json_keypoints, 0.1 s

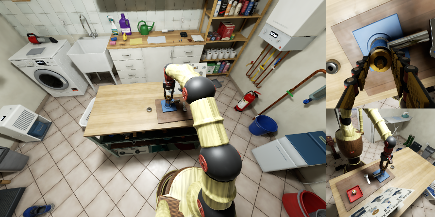R 698 282 1002, 0 0 -100, 1 -100 0, 40. Camera 52 209 1736, 57 11 -81, 19 -98 0
{"arm": {"points": [698.5, 282.2, 1122.2, 698.1, 311.5, 1002.0, 698.6, 251.9, 1002.3]}}

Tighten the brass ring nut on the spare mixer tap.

{"arm": {"points": [698.3, 282.2, 1122.1, 700.8, 291.4, 1002.0, 695.0, 271.8, 1002.2]}}
